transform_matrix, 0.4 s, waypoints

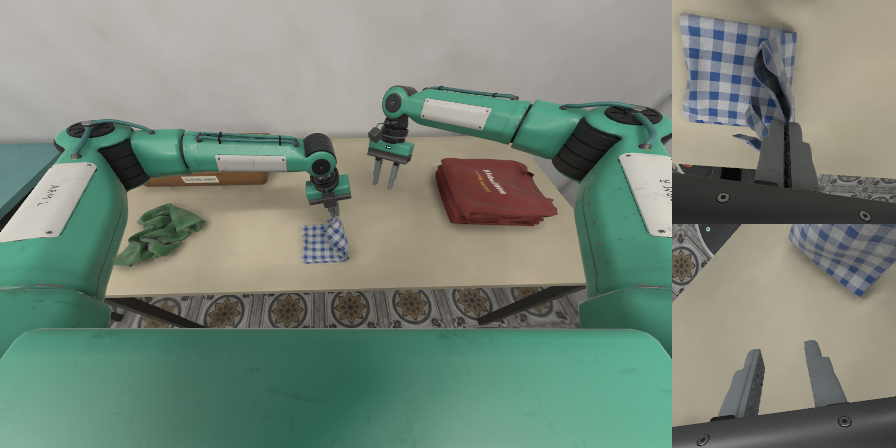R 606 -138 1015, -37 9 -93, 52 85 -12, 35. L 535 4 966, 2 -17 -99, 8 -98 17, 3. Base. Head 0 55. Camera 129 -1 1486, 57 0 -82, 0 -100 0
right matrix: -0.773 0.518 -0.366 0.606 0.524 0.847 0.092 -0.138 0.357 -0.121 -0.926 1.015; gripper: 0.035
left matrix: 0.997 0.077 0.017 0.535 0.079 -0.983 -0.165 0.004 0.004 0.166 -0.986 0.966; gripper: 0.003
base: 0.000 0.000 0.000
head: 0.001 0.958

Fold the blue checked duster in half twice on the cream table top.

right matrix: -0.845 0.277 -0.457 0.626 0.310 0.951 0.002 -0.088 0.435 -0.140 -0.890 1.015
left matrix: 0.997 0.077 0.017 0.534 0.079 -0.983 -0.164 0.003 0.004 0.165 -0.986 0.967; gripper: 0.000
